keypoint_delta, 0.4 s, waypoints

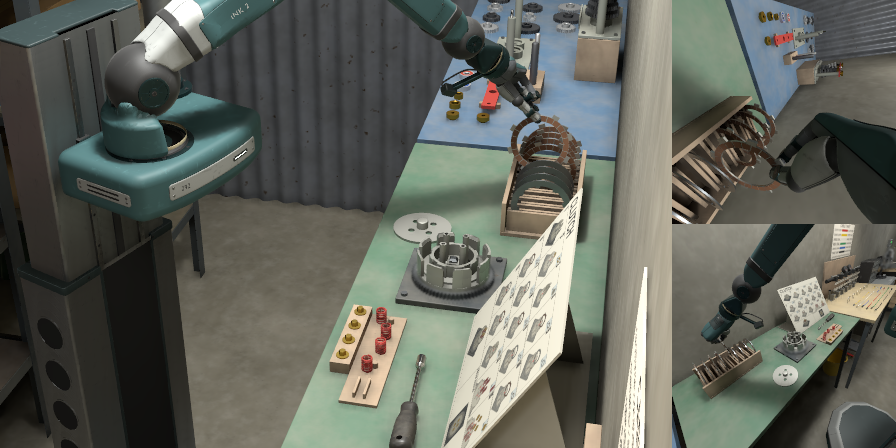R 359 848 1854, 59 76 -28, 35 7 94, 0, tips 15 40 124, 17 53 125, 6 45 64. Base. Camera 1041, -1 50 86, 100 2 0

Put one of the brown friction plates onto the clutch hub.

R433462507508495506505496507t501508498i502492497m500500500 B500500500
